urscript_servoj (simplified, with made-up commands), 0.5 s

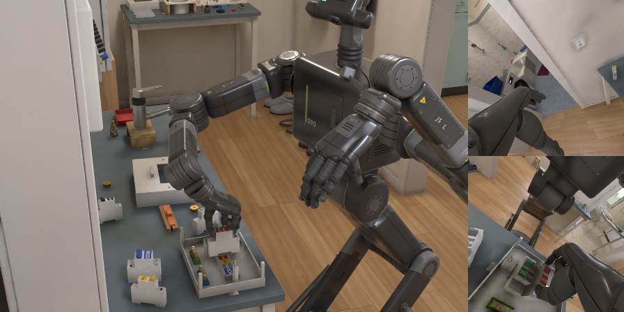R joints 77 10 -86 74 112 -94 -102, 383 15 99, 1 0 -100, -97 26 0, 26, tips 15 18 124, 15 73 125, 6 45 62, -10 42 56, -22 42 51. L joints 96 74 -46 98 83 -104 19, 410 445 446, 0 0 -100, -100 0 0, 96, tips 15 12 123, 21 -106 124, 4 -106 125, -13 -107 122, -28 -104 102. Torso joints 316. Base. Camera 1054 1177 991, -46 -77 -45, -86 51 1
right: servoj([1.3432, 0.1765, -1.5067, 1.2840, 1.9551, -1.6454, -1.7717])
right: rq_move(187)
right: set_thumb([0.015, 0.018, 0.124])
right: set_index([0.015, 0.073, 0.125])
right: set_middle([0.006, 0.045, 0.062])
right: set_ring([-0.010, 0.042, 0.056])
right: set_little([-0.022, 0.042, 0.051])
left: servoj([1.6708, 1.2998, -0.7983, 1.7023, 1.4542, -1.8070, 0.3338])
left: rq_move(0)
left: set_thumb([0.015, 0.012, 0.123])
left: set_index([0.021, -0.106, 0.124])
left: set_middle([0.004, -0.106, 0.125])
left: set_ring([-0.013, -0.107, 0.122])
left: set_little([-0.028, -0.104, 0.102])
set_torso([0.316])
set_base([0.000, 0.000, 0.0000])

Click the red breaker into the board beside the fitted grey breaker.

right: servoj([1.3024, 0.1770, -1.5255, 1.2692, 1.9145, -1.6210, -1.7982])
right: rq_move(228)
right: set_thumb([0.016, 0.036, 0.121])
right: set_index([0.017, 0.056, 0.121])
right: set_middle([0.006, 0.044, 0.063])
right: set_little([-0.021, 0.041, 0.051])
set_base([0.000, 0.000, -0.0003])
